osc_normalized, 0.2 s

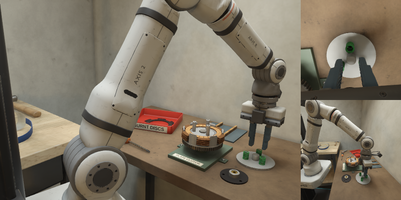R 549 -101 58, 0 0 -100, 18 -98 0, 28. Camera -158 -445 384, 61 75 -26, 78 -63 2

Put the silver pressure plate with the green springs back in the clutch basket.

[-0.005, -0.003, -0.090, 0.000, 0.000, 0.000, 0.49]
